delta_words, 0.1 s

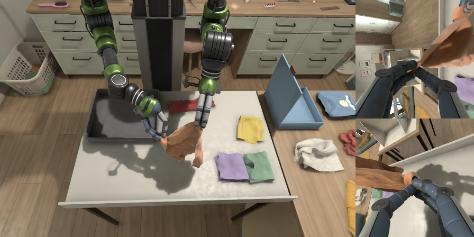R -41 667 368, 42 66 -63, -88 46 -11, 0, tips 0 -7 145, 12 4 147, -12 5 146. L 90 540 346, -19 51 -84, 12 86 50, 0, tips 0 5 145, 12 -4 146, -12 -4 147. Base. Camera 868, 3 83 55, 100 -3 0

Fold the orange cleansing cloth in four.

R right 11 down 10 away 3 tipnear 4 ccw 5 tipleft 2 open 1t500516492i500487493m500488494 L left 1 up 3 near 2 cw 3t500485492i500512494m500513493 B500500500
